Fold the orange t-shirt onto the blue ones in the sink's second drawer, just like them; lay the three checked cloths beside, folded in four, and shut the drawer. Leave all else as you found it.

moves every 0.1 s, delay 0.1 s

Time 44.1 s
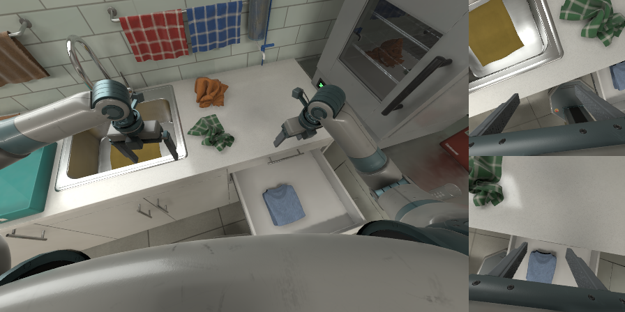C560 R548651351490597524594501535088e612629290 L428643325500600500600500510128e353585285 E495560

B538532458
B543537453
B543537452
B539533456
B531526464
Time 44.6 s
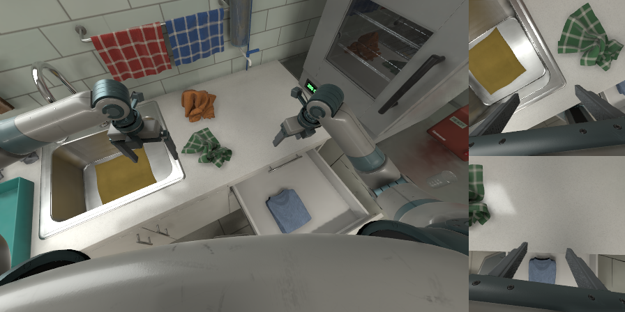C560 R548651351491597524594500535088e613629289 L429644325501600500600500510128e355585285 E495560

B519516477
B507506490
hold
hold
hold
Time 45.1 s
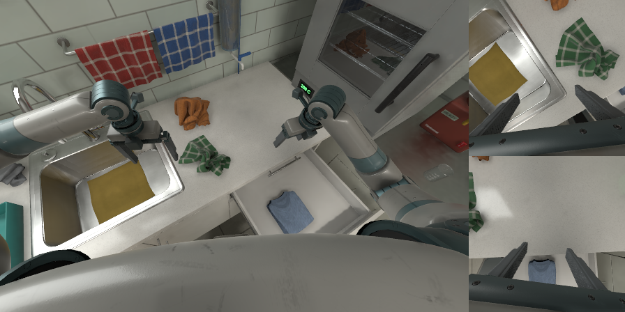C560 R548651350490597524594501535088e613629289 L428643324500600500600500510128e353585286 E495560

hold
hold
hold
hold
hold
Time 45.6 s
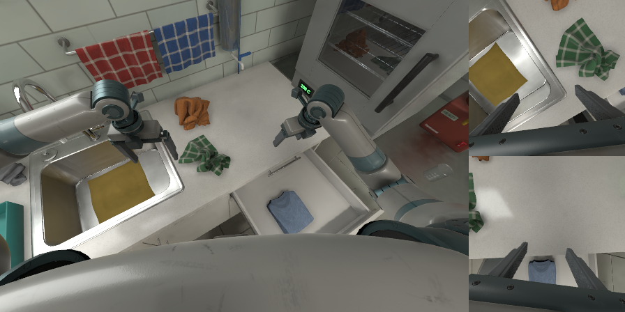C560 R548651351491597524594501535088e612629289 L428643325500600500600500510128e354585285 E495560

hold
hold
hold
E502497
E517481
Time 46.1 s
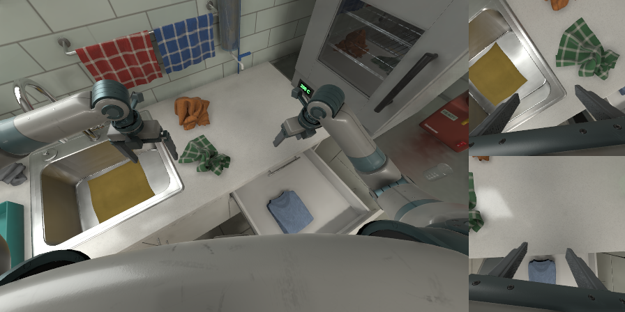C560 R548651351491597524594501535088e612629290 L428643325500600500600500510128e354585286 E495560

E537457
E552441
E548444
hold
hold
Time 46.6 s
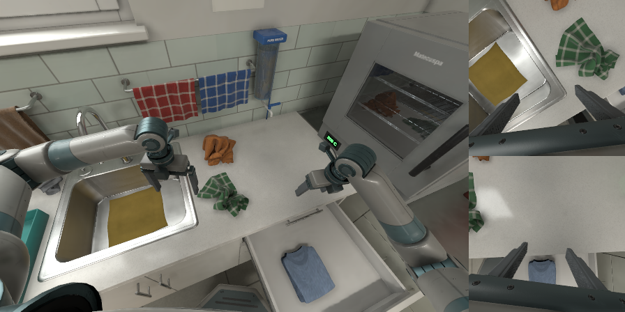C547 R570656336495597525599501516088e621633264 L448648334500600500600500490128e367590310 E506547

hold
hold
hold
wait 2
R491499503e499496510
R481500507499499500491e499491521
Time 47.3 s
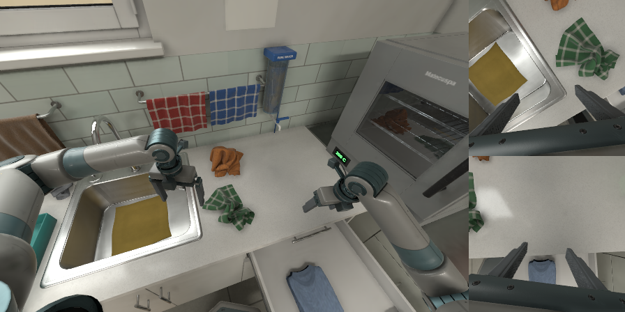C545 R573656334496597525599501513088e623634260 L451649335500600500599500487128e369591314 E508545

R466501514498498500500e497483536
R455502519497497499493e494477548
R448503522496496499500e490472556
R445503523496496499493e487468560
R444503523496496499500e483465561
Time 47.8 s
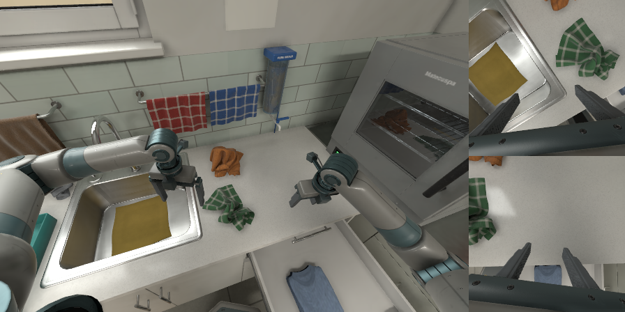C545 R559658340496597522599500516065e621628273 L451649335500600500599500487128e369591314 E508545

R444502523497496500493e480463559
R444502523497496500500e475462557
R444502523497497500493e466472551
R444502523496497500500e456483545
R444502524496497500493
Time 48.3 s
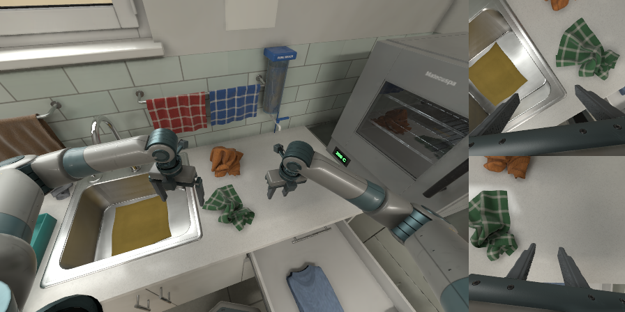C545 R536659350497598517598499521051e612614296 L451649335500600500599500487128e370591313 E508545

R444502524496496500500
R443502524497496500493
R443503523497496499500
R444504523497496499495
R446508523497497499500
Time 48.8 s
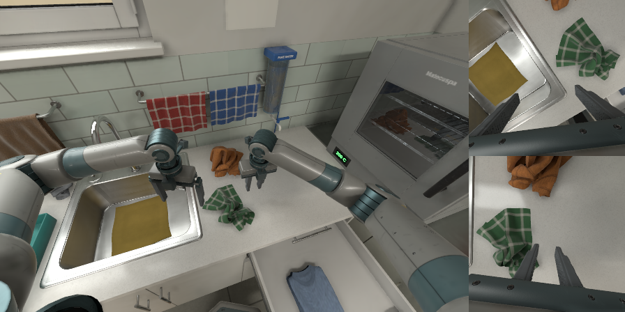C545 R514660359497599511597500526032e590612310 L451649335500600500599500487128e370590313 E508545

R449512523496497499500
R452519522495498499500
R456525521494499499500
R464526518495500499500
R472522514496500499500
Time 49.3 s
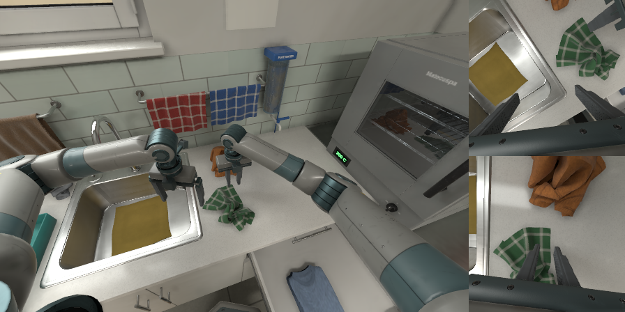C545 R496666367499600504596500529032e566609317 L451649335500600500599500487128e370590313 E508545

R484515508
hold
hold
R500500499
hold
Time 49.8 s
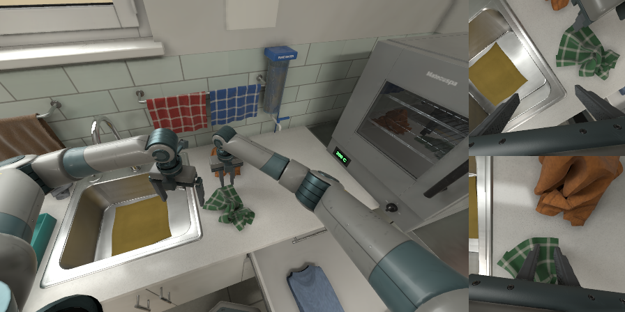C545 R488672371500600500596500529032e555608318 L451649335500600500599500487128e370591313 E508545

hold
R501507500
R501515500
R502522500
R502523500
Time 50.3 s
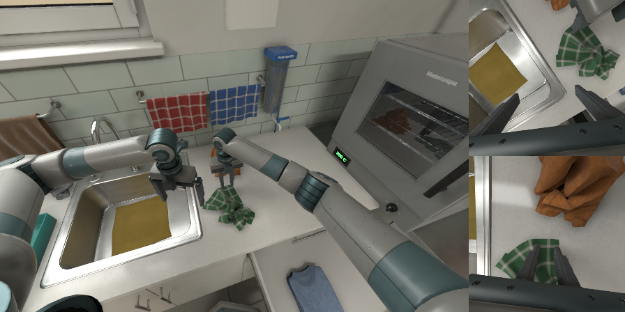C545 R488675372500600500596500529032e555608317 L451649335500600500599500487128e370590313 E508545

R502517500
R501510499
hold
hold
R501499499
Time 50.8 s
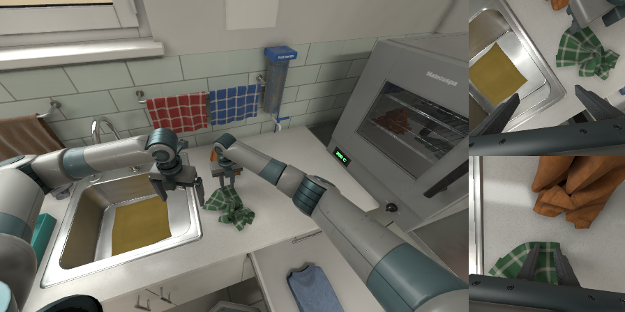C545 R488681372500600500596500529032e553611316 L451649335500600500599500487128e370590313 E508545

hold
hold
hold
hold
R502498498
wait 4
R500500499
R500501499
R501502499
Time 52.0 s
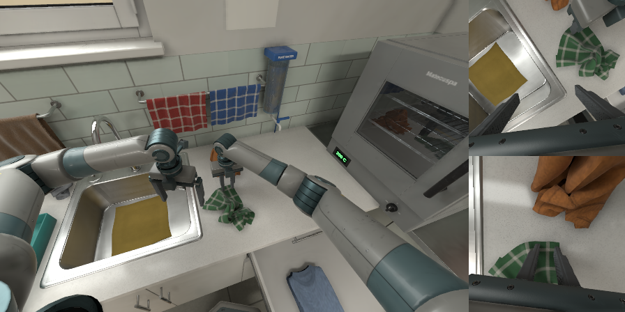C545 R489681372500600500596500529032e554611316 L451649335500600500599500487128e370590313 E508545

R501503499
R501503499
R501503499
R501503498
R501504498
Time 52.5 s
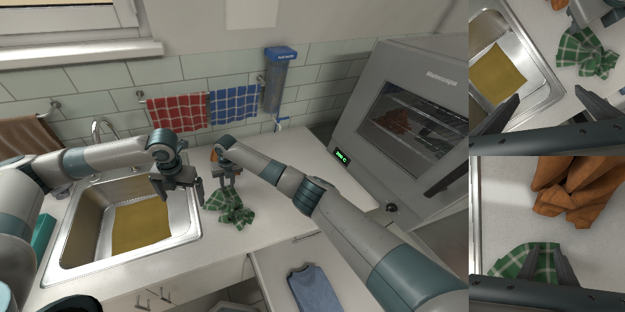C545 R489682372500600500596500529032e553611316 L451649335500600500599500487128e370590313 E508545

R501503498
hold
R501502498
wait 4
R501502498499500500494
hold
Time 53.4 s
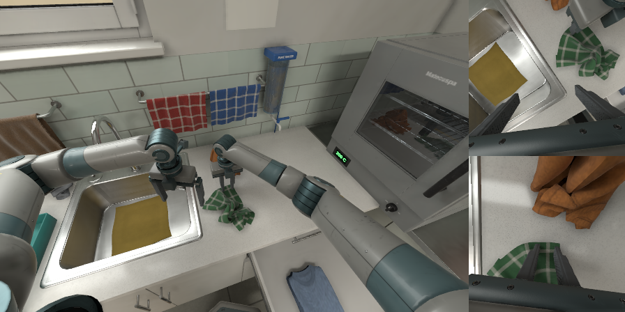C545 R488682372500600501596500529032e553611316 L451649335500600500599500487128e370591314 E508545

hold
R501501499500500500500
R501502499500500500497
hold
hold
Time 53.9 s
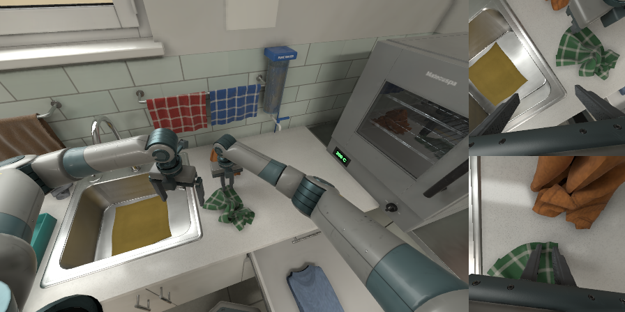C545 R488682372500600500596500529024e553611316 L451649335500600500599500487128e370591314 E508545

hold
R501501498500500500495
hold
R501502498
hold
R501502498500500500496
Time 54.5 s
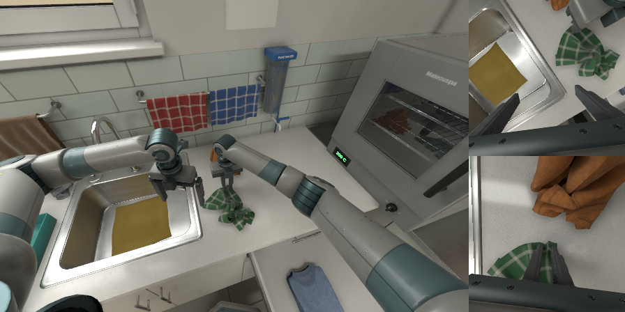C545 R488682372500600500596500529019e553611316 L451649335500600500599500487128e370591313 E508545

hold
hold
hold
R501502498500500500495
hold
hold
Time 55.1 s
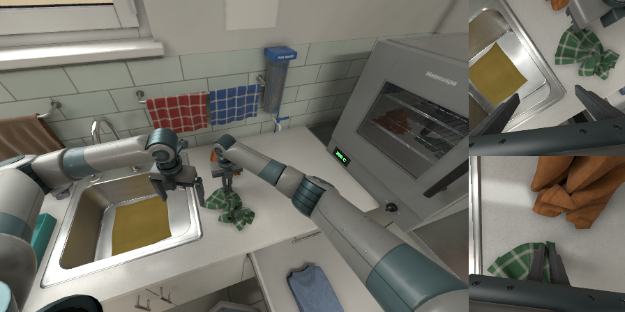C545 R488682372500600500596500529011e553611316 L451649335500600500599500487128e370591314 E508545

hold
R502502498500500500497
hold
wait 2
R501502498499500500497
hold
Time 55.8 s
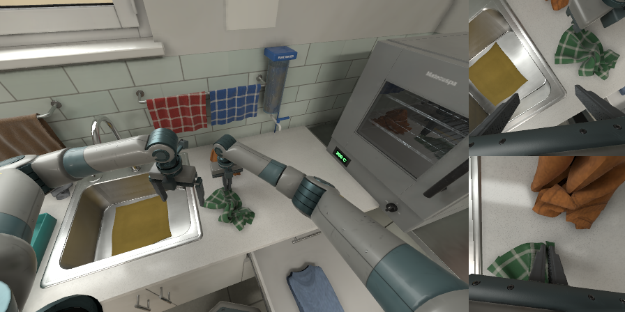C545 R488682372500600501596500529007e553611316 L451649335500600500599500487128e370591313 E508545

R501502498500500500505
R501502498500500500500
hold
R502502498500500500495
hold
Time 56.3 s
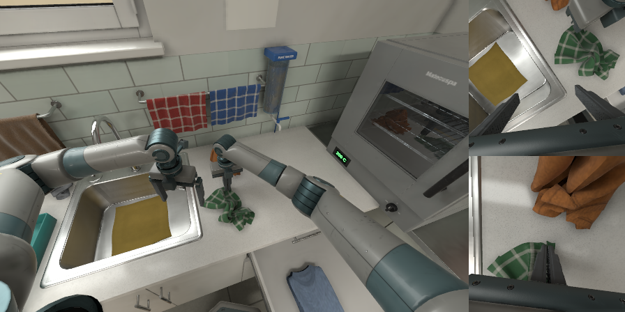C545 R488682372500600500596500529003e553611316 L451649335500600500599500487128e370591314 E508545

hold
hold
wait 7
R503494498501500500500
R504485497502500501500
R506471495505500502500
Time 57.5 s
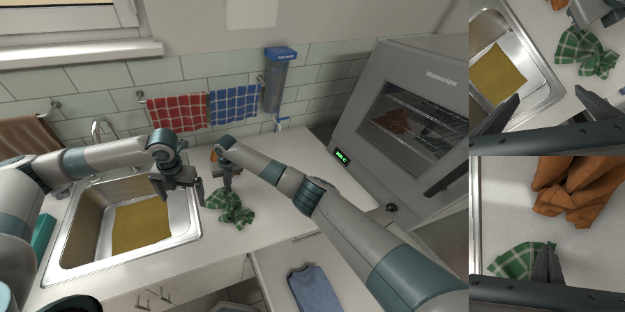C545 R489682372500600501596500529001e553612316 L451649335500600500599500487128e370590313 E508545

R507458494507500503500
R509450493508500503500
R510448493509500503500
R511447494509500502500
R512448494510501502500
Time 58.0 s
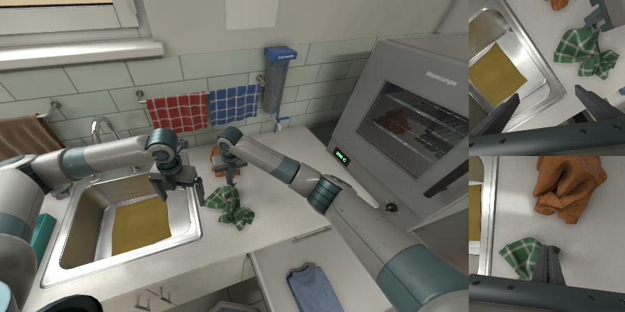C545 R491665370496599511596500529001e563611316 L451648335500600500599500487128e370590313 E508545

R515448495511502503500e528488503
R517448496513503503500e529488502
R519449496514503503500e530487502
R520449497515503503500
R521449497515504503500
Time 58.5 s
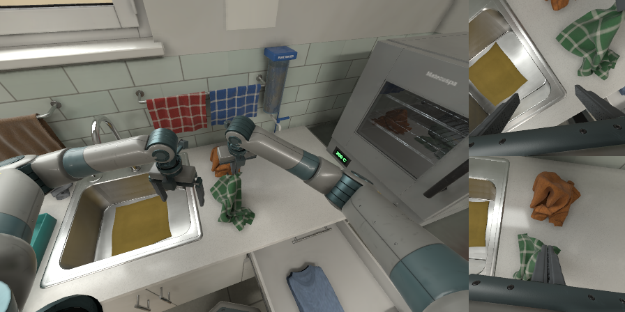C545 R497645369493596528596499526001e575606317 L451649335500600500599500487128e370590313 E508545

R521448497515504503500e529479503
R521449497515504503500e531472504
R521449497515504503500e530471504
R521449497515504503500e529471503
R522448497515504503500e531467503
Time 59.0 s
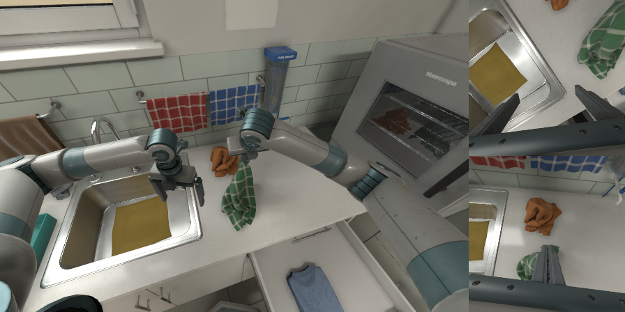C545 R505625368491587548598499521001e587599318 L451649335500600500599500487128e370591313 E508545

R522448497515504503500e529467502
R522448497515503503500e526471500
R523449497515503503500e523477498
R525451497515504503500e524482496
R529455497515504503500
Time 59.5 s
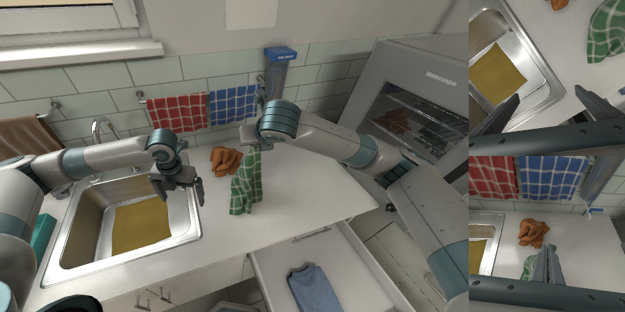C545 R513605368490575565599499516001e598587319 L451649335500600500599500487128e370590313 E508545

R533460498514505503500
R537467499511505502500
R541472500508506501500
R546478500505506500500
R550483501505506500500
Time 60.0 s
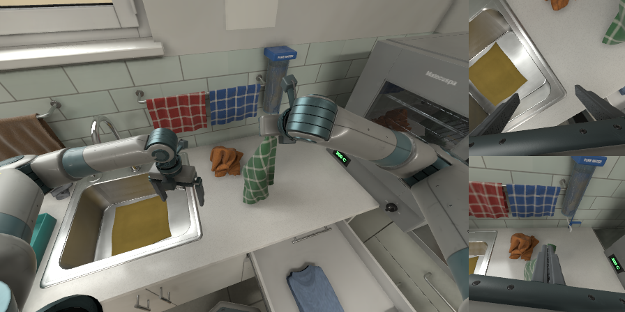C545 R525592368492564576599500510001e608582315 L451648335500600500599500487128e370590313 E508545

R553487501504506500500e540493474
R554489502504506499500
R555489502504507499500
R555490502504507499500
R555490502504507500500
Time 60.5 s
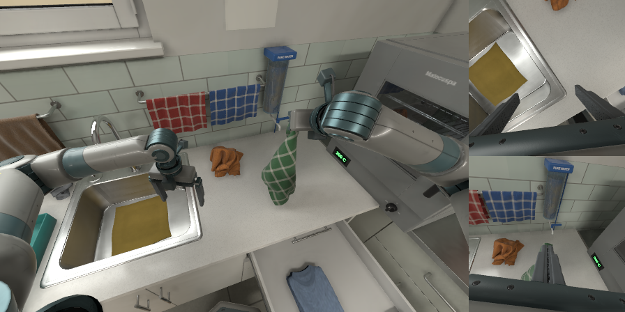C545 R545586369499560580600499502001e623579306 L451649335500600500599500487128e369590313 E508545

R555490502505507500500
R555490502505506500500
R555490501505506500500e534494462
R555489501505506500500
R553490501504507500500
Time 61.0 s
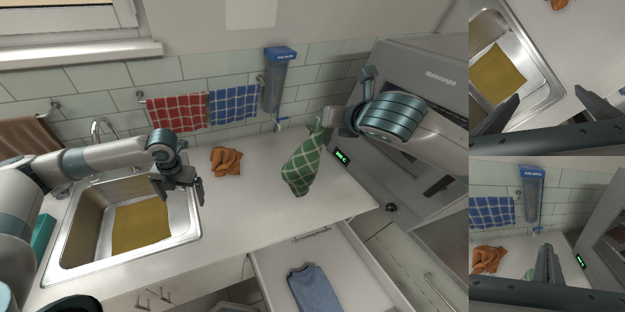C545 R569582371506554584600500493001e638578292 L451649335500600500599500487128e369590313 E508545

R546491501504506500500
R536493501
R523495500502503499500
hold
hold
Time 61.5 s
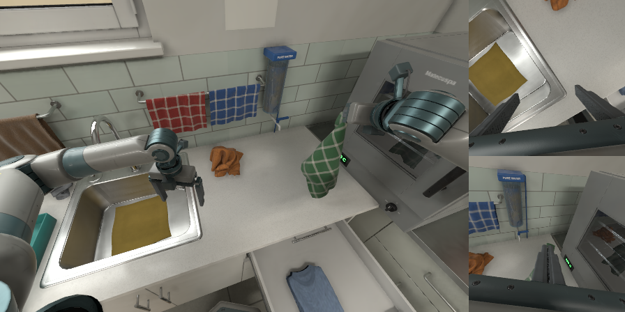C545 R584580372512551585599500487001e647576280 L451648335500600500599500487128e369590314 E508545

hold
hold
hold
hold
R499499499
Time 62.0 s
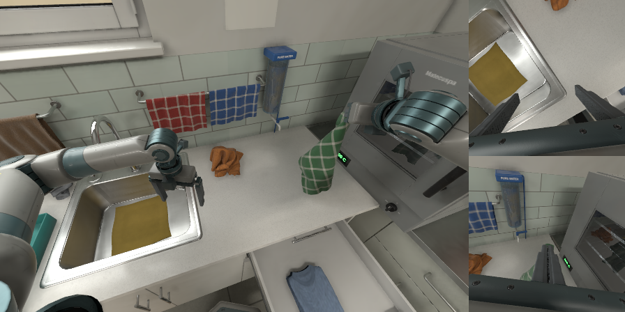C545 R585580372513550585599500486001e647576280 L451648335500600500599500487128e369590313 E508545

R498499498
hold
hold
hold
R500499499
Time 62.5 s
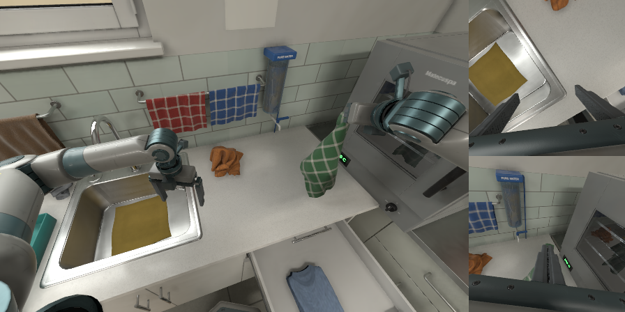C545 R584580372513550585599499486001e647576280 L451648335500600500599500487128e369590313 E508545

hold
hold
hold
hold
hold
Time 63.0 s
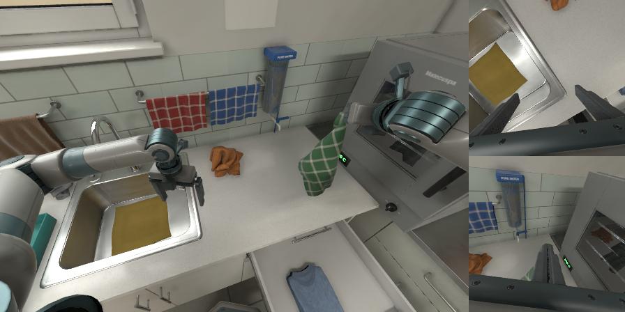C545 R584580372512550586599500486001e647576280 L451648335500600500599500487128e369590313 E508545

hold
hold
hold
hold
hold
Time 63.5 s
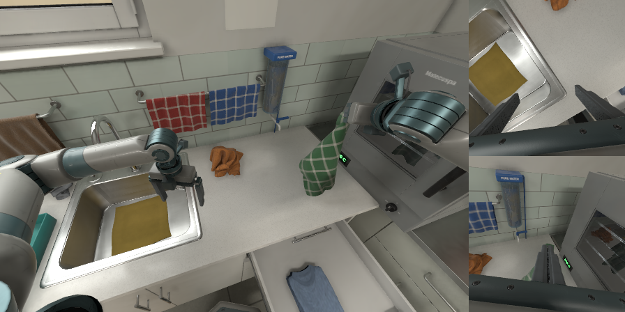C545 R585580372513550586599500486001e647576280 L451648335500600500599500487128e369590313 E508545

hold
hold
hold
hold
hold
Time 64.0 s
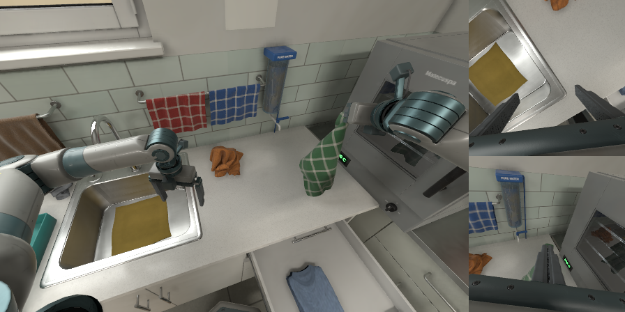C545 R585580372513550586599500486001e647576280 L451648335500600500599500487128e369590313 E508545

hold
hold
hold
hold
hold
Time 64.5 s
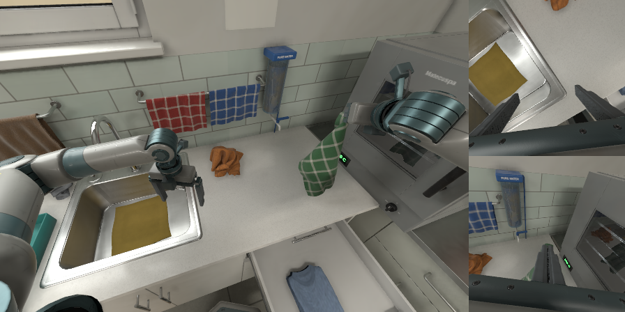C545 R585580372513550586599500486001e647576280 L451648335500600500599500487128e369590313 E508545

hold
hold
hold
hold
hold
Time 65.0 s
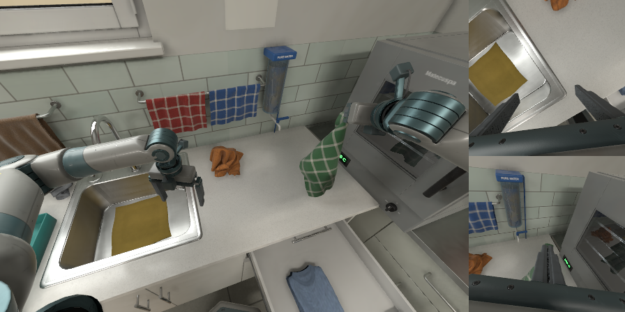C545 R585580372513550586599500486001e647576280 L451648335500600500599500487128e369590313 E508545

hold
hold
hold
hold
hold
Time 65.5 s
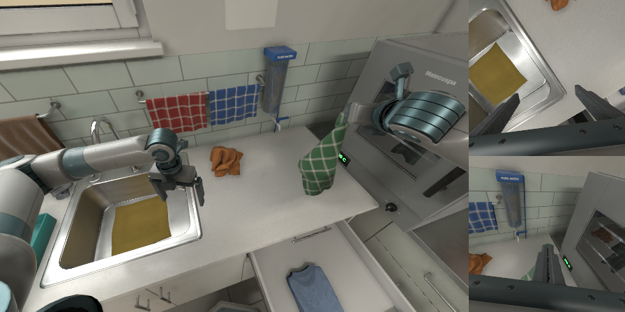C545 R585580372513550586599500486001e647576280 L451648335500600500599500487128e369590313 E508545

hold
hold
hold
hold
hold
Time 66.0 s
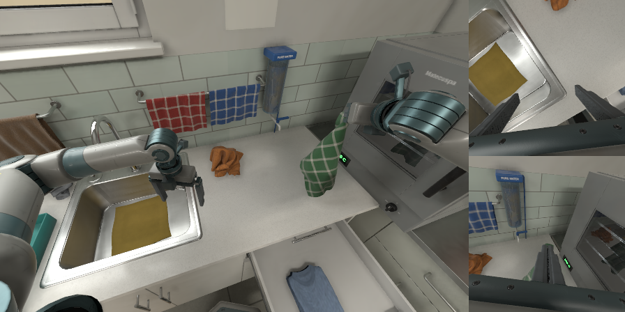C545 R585580372513550586599500486001e647576280 L451648335500600500599500487128e369590313 E508545

hold
hold
hold
hold
hold
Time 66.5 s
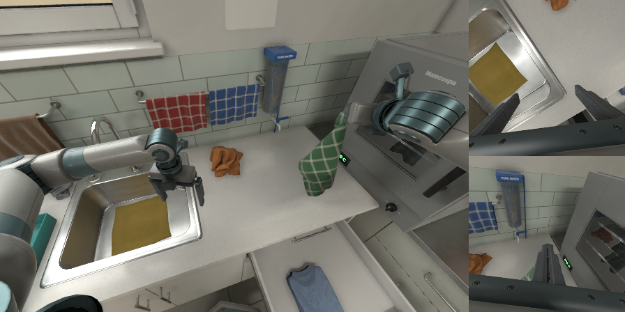C545 R585580372513550586599500486001e647576280 L451648335500600500599500487128e369590313 E508545

hold
R500499506500499501500
R501499514
R503500526
R504501535500498500500
R505501542e492500513
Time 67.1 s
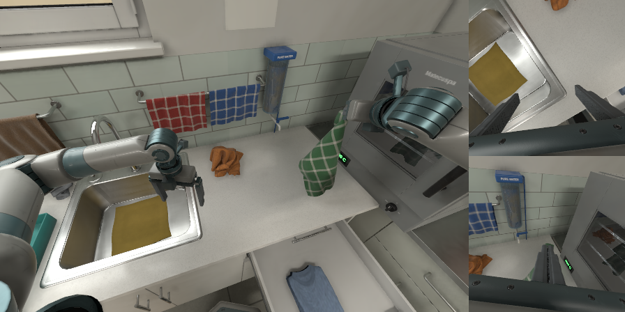C545 R585580375512551586599500487001e647577281 L451648335500600500599500487128e369590314 E508545

R505501544501497500500e490500514
R505500545
R505501545501497500500
R505501545
R506501545500498500500
